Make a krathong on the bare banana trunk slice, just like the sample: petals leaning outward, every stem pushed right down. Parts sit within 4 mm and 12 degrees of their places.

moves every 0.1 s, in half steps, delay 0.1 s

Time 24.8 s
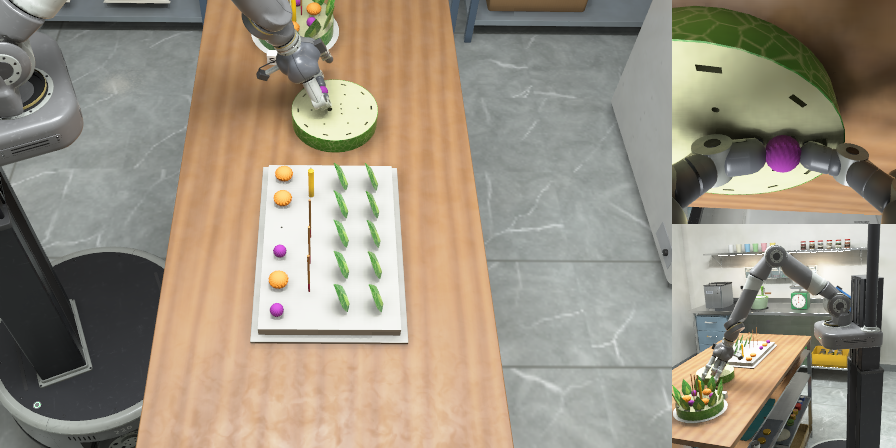C553 R500811584543590511482496598023t500475657i530604672m500522661r470604672e420667553

Rt500494501i500502499m500505500r500501499
Rt500493502i500511493m500507500r500510493
Rt500493502i500515490m500507500r500515490
Rt500493502i500515489m500503500r500516489
Ri500510492r500510492
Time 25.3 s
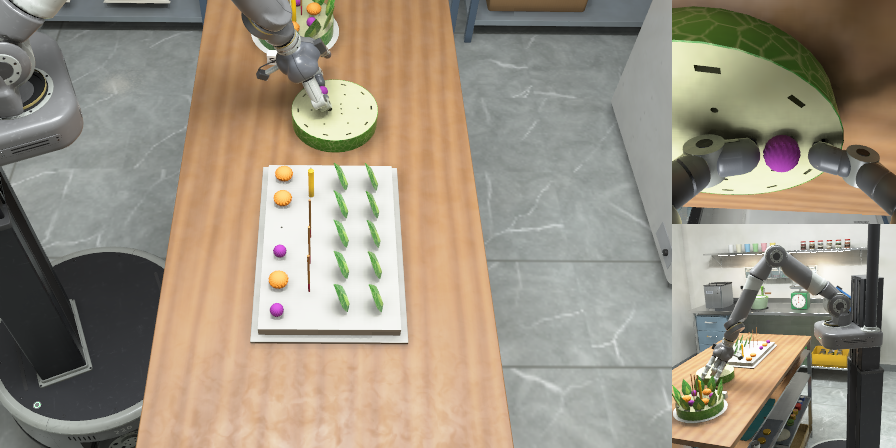C553 R500811584543590511482496598036t500469657i530617663m500529661r470618663e420667553

Rt500495502i500506495r500506495
R501500498i500504497m500499500r500504497
R501498498
R503490499i500501499r500501499
R501476498502502501500
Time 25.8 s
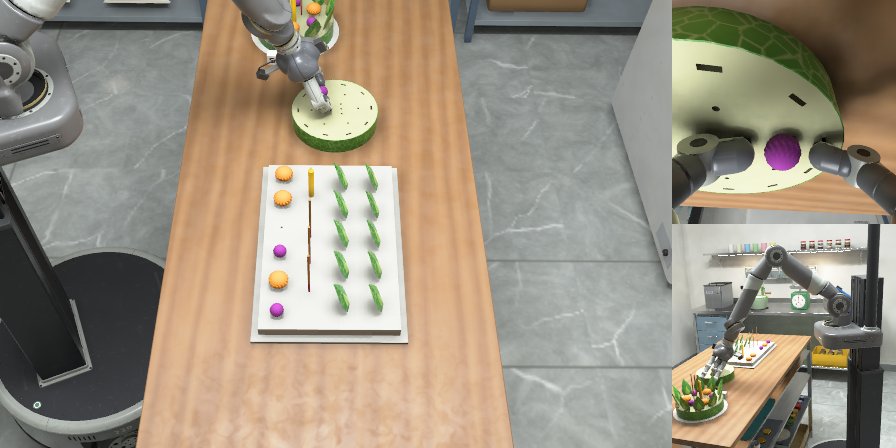C553 R500810584543590511482496598039t500465659i530625657m500528661r470624657e420666552

R499462488500516500500t500503500
R495454478500534500500t500504499i500503497
R490456469499552502500t500504499e472472505
R491460456499566502500t500503499e474478510
R494464451499574502500e477486518
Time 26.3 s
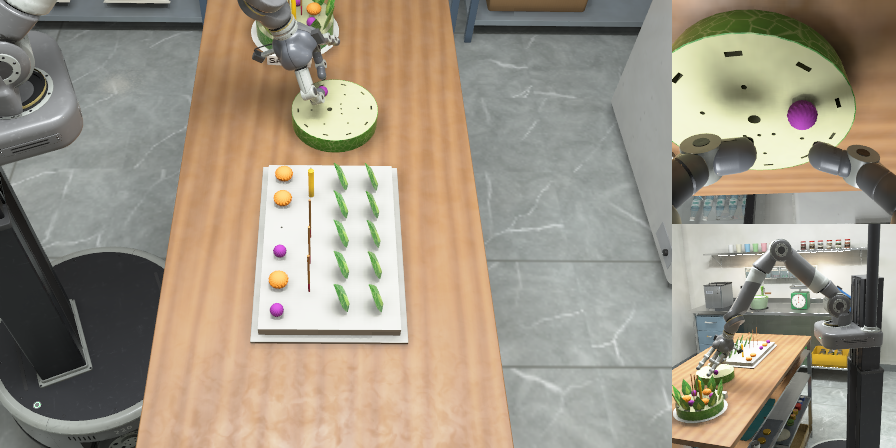C553 R498799576543590496520495598036t500468658i530622659m500528661r470625657e414659551

R493468453499576502500
R490472454499574502500
R491474452499574502500
R494476451499576502500
R494478451501576503500
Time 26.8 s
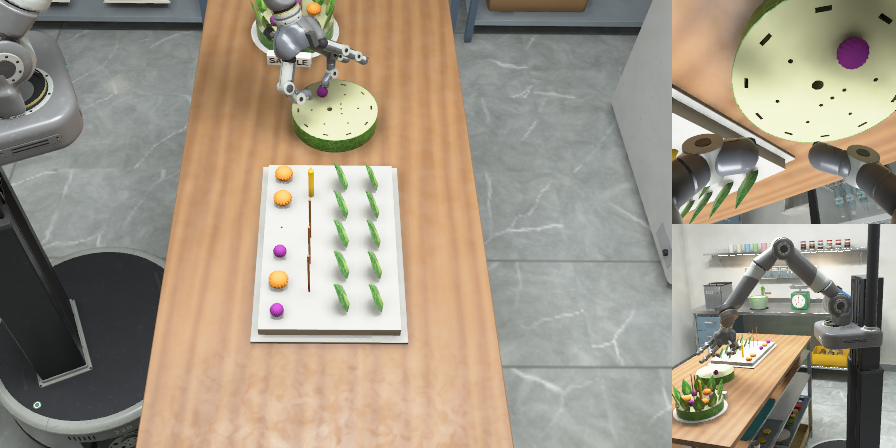C553 R496791562529591469579495561035t500469658i530622659m500528661r470625657e411659554

R494480451501574503500
R495480447499574502500
R494482449499574502500
R494484449502574501500
R493484447502574501500
